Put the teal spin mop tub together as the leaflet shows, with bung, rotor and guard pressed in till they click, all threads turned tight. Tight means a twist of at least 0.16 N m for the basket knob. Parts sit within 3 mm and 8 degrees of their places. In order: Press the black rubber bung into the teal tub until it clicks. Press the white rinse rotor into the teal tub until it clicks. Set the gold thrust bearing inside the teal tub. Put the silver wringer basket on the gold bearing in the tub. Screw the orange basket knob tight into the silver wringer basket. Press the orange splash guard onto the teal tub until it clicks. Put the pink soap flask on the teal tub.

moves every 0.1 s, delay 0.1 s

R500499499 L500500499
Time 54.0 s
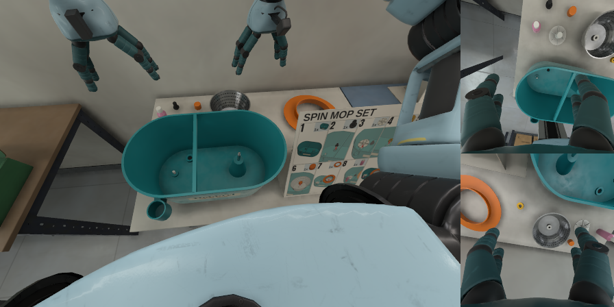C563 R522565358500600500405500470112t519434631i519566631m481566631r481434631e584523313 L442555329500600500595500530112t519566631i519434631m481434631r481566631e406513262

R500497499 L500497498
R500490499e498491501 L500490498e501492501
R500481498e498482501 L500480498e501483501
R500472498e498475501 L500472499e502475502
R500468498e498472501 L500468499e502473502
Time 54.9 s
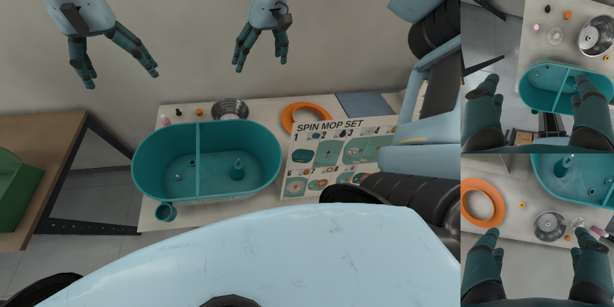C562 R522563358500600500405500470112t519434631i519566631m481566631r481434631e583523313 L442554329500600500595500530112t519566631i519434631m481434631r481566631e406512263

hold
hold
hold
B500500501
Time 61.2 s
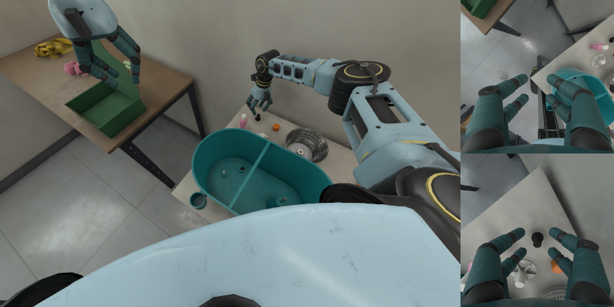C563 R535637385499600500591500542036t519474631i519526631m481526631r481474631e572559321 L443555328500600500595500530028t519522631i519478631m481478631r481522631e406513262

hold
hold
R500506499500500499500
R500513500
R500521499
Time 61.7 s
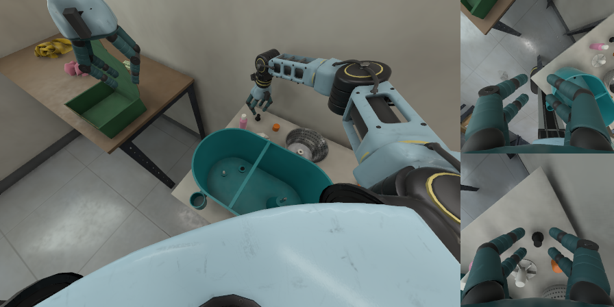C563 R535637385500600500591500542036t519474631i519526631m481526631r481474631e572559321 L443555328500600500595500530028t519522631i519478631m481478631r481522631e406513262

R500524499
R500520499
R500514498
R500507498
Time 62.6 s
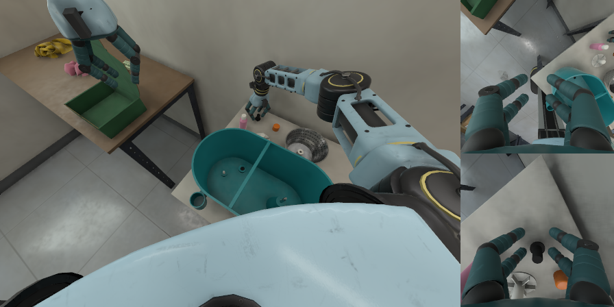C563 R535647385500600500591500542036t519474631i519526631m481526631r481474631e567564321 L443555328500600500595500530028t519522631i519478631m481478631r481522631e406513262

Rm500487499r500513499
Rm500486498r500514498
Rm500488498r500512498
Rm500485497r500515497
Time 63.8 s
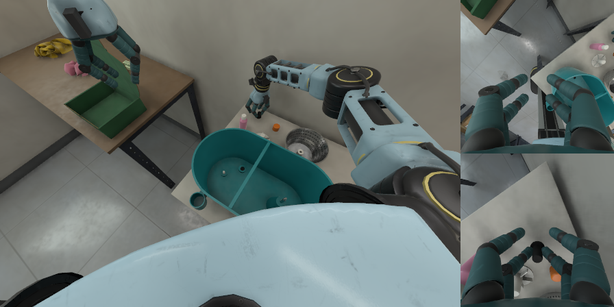C563 R535640385500600500587500550036t519474631i519526631m481514633r481486633e570561321 L443555328500600500595500530028t519522631i519478631m481478631r481522631e406513262

R497442490500478500500
R495441487499477500500
R493443483499477500500e513472497 Le501501503
R491445478499477500500
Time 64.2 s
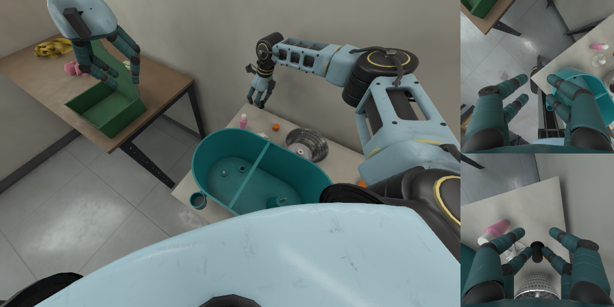C563 R533621382500600501571499571036t519474631i519526631m481514633r481486633e577552321 L443555328500600500595500530028t519522631i519478631m481478631r481522631e405513262

R489448472499477500500
R486453465499477500500
R483458459499476500500
R481466454499476499500
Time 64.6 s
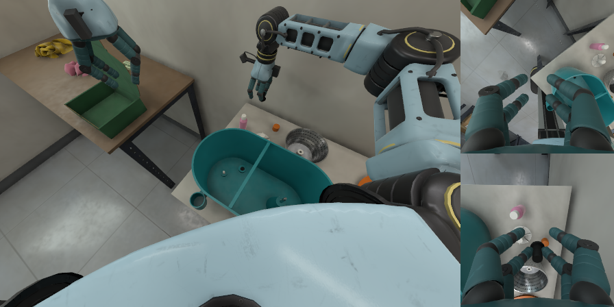C563 R529604372500600501549499587036t519474631i519526631m481514633r481486633e584544318 L443555328500600500595500530028t519522631i519478631m481478631r481522631e405513262

R479473451499477499500
R478481448498477500500
R478488446498477500500
R477493444498477500500
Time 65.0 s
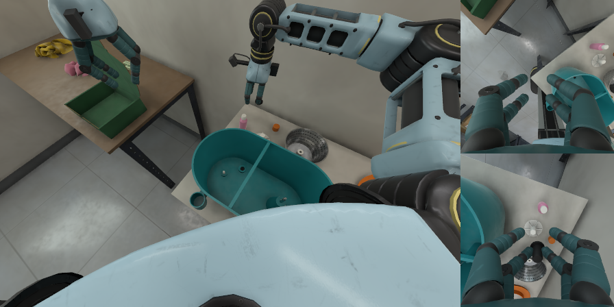C563 R522595356500600501523499597036t519474631i519526631m481514633r481486633e588540316 L443555328500600500595500530028t519522631i519478631m481478631r481522631e405513262

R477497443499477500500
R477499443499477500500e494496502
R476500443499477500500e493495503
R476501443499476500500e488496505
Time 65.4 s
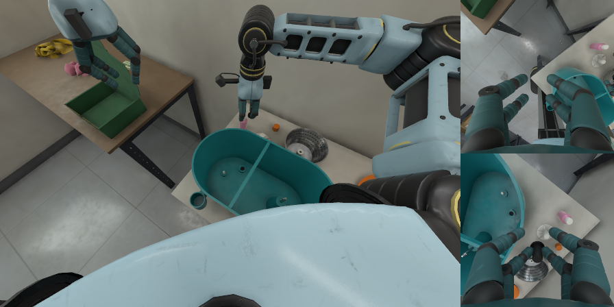C562 R515594337500600501495499600036t519474631i519526631m481514633r481486633e589539316 L443555328500600500595500530028t519522631i519478631m481478631r481522631e405513262

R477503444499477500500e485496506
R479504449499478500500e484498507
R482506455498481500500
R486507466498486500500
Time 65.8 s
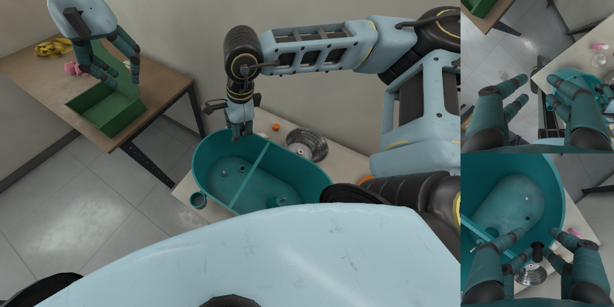C562 R507595319501600501469499595036t519474631i519526631m481514633r481486633e584537317 L443555328500600500595500530028t519522631i519478631m481478631r481522631e406513263

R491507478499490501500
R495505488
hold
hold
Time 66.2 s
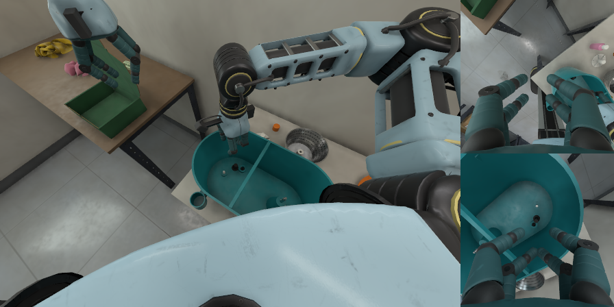C562 R504597311500600500458500591036t519474631i519526631m481506631r481494631e580538319 L443555328500600500595500530028t519522631i519478631m481478631r481522631e406513262

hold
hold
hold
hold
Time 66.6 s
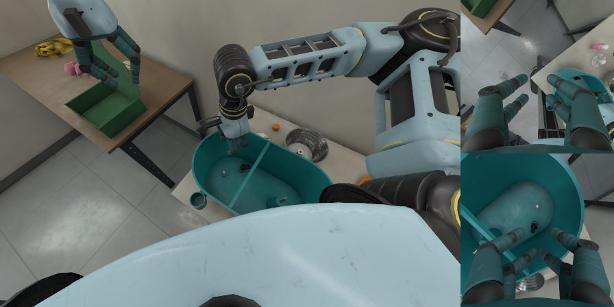C562 R504597311500600500458500591036t519474631i519526631m481506631r481494631e580538319 L443555328500600500595500530028t519522631i519478631m481478631r481522631e406513262

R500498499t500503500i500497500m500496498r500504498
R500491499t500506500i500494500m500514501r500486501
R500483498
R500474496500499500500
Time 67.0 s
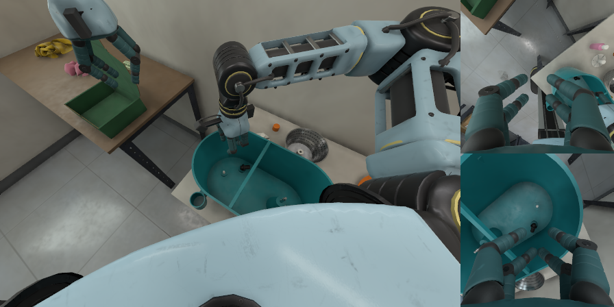C562 R504596311500600500458500591029t519478631i519523631m481510631r481490631e580537319 L443555328500600500595500530028t519522631i519478631m481478631r481522631e406513262

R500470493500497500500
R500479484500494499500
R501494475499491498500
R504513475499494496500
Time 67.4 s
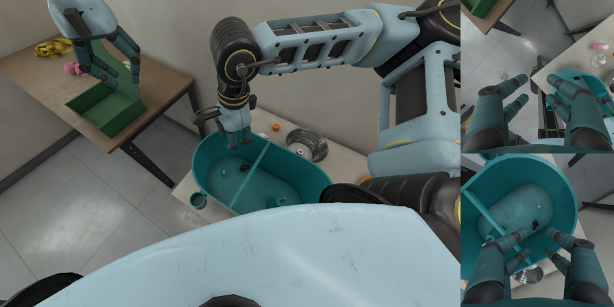C562 R504588308500600500454500589024t519480631i519520631m481520632r481480632e580534318 L443555328500600500595500530028t519522631i519478631m481478631r481522631e406513262

R506528482500499496500
R506539496504507497500e494509503
R504544507509513498500e493511504
R502545514512517500500e492512504
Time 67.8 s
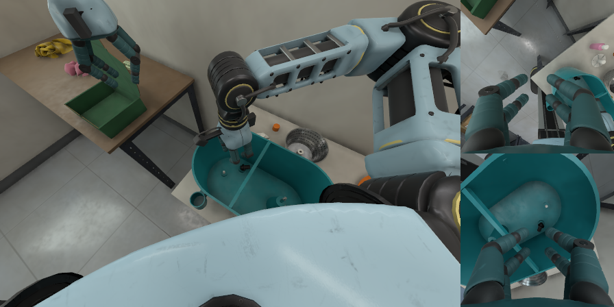C562 R506597304504600502455500589024t519480631i519520631m481520632r481480632e578536320 L443555328500600500595500530028t519522631i519478631m481478631r481522631e406513263

R501546516513519502500
R501546518513519503500
R501545518513519503500
R503544515511517502500
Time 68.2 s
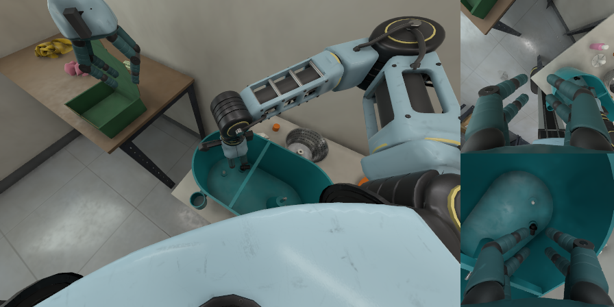C562 R506614310505599516476486596024t519480631i519520631m481520632r481480632e575541321 L443555328500600500595500530028t519522631i519478631m481478631r481522631e406513263

R505542510508514501500
R511542501503510497500
R516540493499507494500
R515533490497504493500
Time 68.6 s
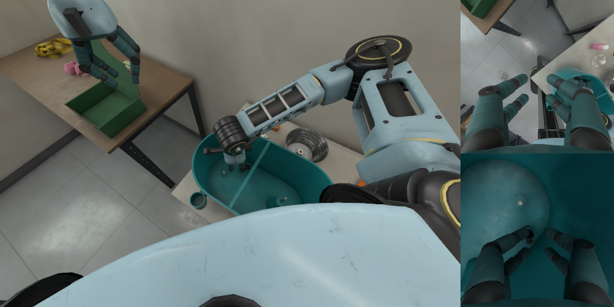C562 R508629313510597522491479597024t519480631i519520631m481520632r481480632e572548322 L443555328500600500595500530028t519522631i519478631m481478631r481522631e406513262

R511523492497502495500
R506512496498501497500
R503505498
hold
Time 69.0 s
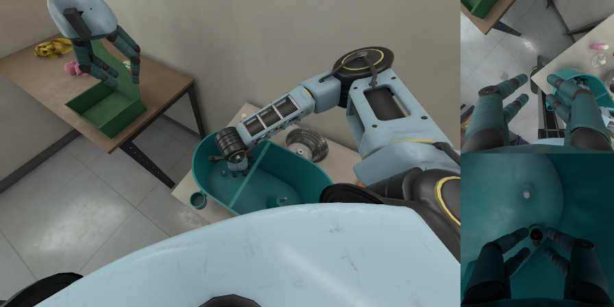C562 R512636311516597518493483598024t519480631i519520631m481520632r481480632e570553322 L443555328500600500595500530028t519522631i519478631m481478631r481522631e406513262

hold
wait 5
R501507500
R502514502
R502520503
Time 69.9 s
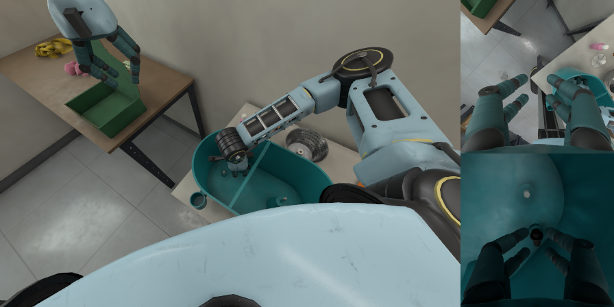C562 R512637311516597518493483598024t519480631i519520631m481520632r481480632e570554322 L443555328500600500595500530028t519522631i519478631m481478631r481522631e406513262

R502522503
R502519502
R502514501500499501500
hold
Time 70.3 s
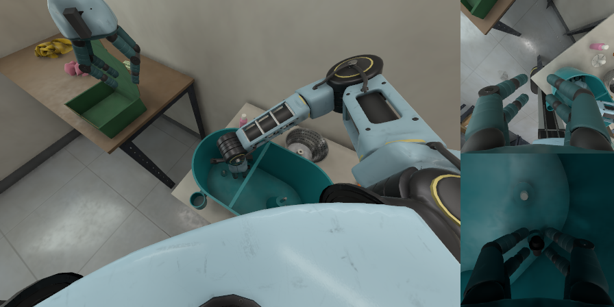C562 R513644312516597518493483598024t519480631i519520631m481520632r481480632e569557322 L443555328500600500595500530028t519522631i519478631m481478631r481522631e406513262

R501503500
R500501499500500500500
hold
hold
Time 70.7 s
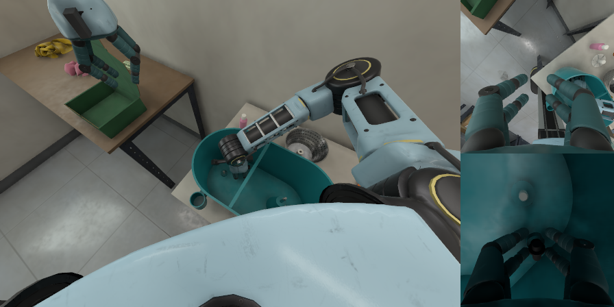C562 R513646313516597518492483598024t519480631i519520631m481520632r481480632e569558322 L443555328500600500595500530028t519522631i519478631m481478631r481522631e406513262

hold
Rm500491500r500509500
hold
hold
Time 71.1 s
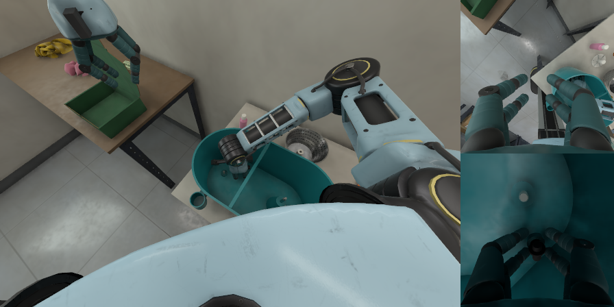C562 R513647312516597518492483598024t519480631i519520631m481517632r481483632e569558322 L443555328500600500595500530028t519522631i519478631m481478631r481522631e406513262

Rm500494499r500506499
Rm500491497r500509497
Rm500488496r500513496
Rm500485494r500516494
